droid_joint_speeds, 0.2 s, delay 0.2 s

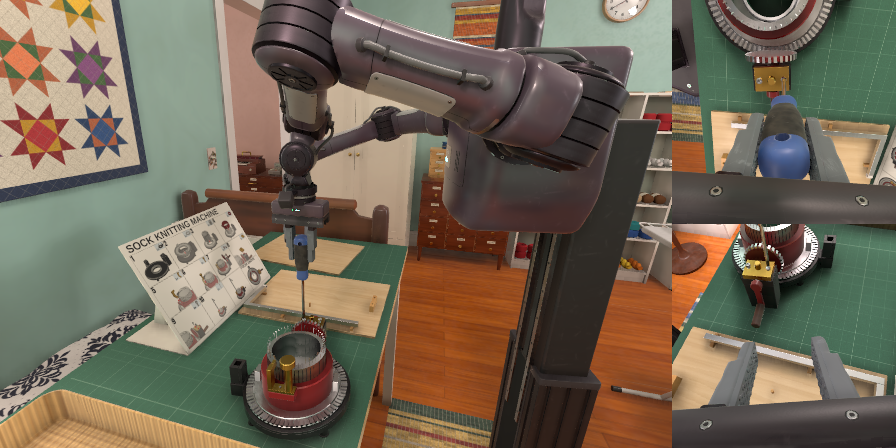R joints 81 59 -100 81 -57 46 19, 492 -218 223, -13 76 -64, 99 17 0, 44. L joints 108 11 -110 100 -70 14 79, 432 -7 265, 0 0 -100, 99 -17 0, 33. Torso joints 907. Base. Camera 284 657 560, 11 -94 -32, -99 -11 0

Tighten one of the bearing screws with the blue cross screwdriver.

[0.00, 0.00, 0.00, 0.00, 0.00, 0.00, 0.00, 0.60, -0.03, -0.01, -0.01, -0.01, 0.01, -0.03, 2.23, 1.00, 0.002, 0.000, 0.000, 0.00]
